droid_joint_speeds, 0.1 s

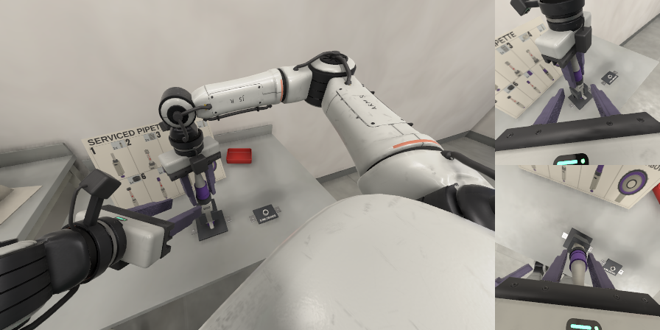R joints 105 41 -104 106 -80 84 -115, 444 -171 171, 0 0 -100, -4 -100 0, 50. L joints 103 26 -104 129 -132 45 -114, 399 -99 224, 40 -65 -64, -85 -52 0, 66. Torso joints 324. Base. Head -43 41. Camera 132 -58 552, 55 -52 -66, -68 -73 0

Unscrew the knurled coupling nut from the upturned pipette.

[0.03, -0.02, -0.04, 0.00, 0.02, -0.01, 2.12, 0.61, 0.00, 0.00, 0.00, 0.01, 0.00, 0.00, 0.00, 0.49, 0.000, 0.000, 0.000, 0.00, 0.00, 0.00]
